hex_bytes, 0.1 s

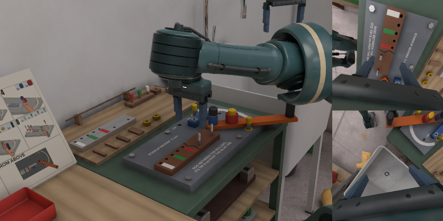R 375 317 1302, 0 100 0, -97 0 -26, 110. L 45 485 971, 0 100 1, -79 0 61, 69. Base. Camera 581, -2 42 91, 100 5 0

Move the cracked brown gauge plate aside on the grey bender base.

8008008008008008000008307E3800800800800606800800800
